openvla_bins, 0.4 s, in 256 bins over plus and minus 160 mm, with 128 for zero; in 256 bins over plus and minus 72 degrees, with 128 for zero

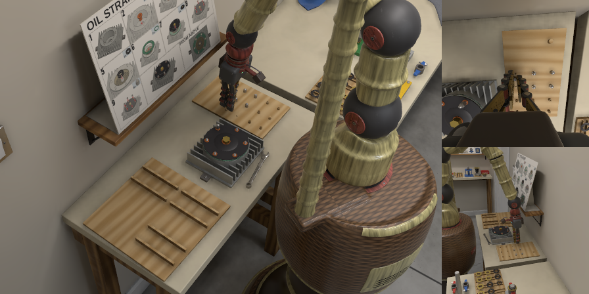R 24 -135 1783, -11 59 80, 58 -61 54, 6. Camera 1329, 3 -64 -77

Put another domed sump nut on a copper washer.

143 141 66 128 126 126 0
